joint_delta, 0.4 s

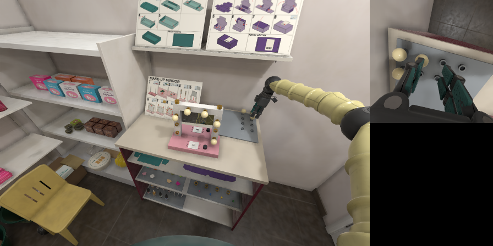R joints 97 39 69 53 111 74 116, 985 -443 95, 9 12 -99, -96 29 -5, 43. Torso joints 676. Base. Camera 136 3 676, 78 4 -63, 5 -100 0

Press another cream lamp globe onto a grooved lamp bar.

R466449519364542533460500 B500500500
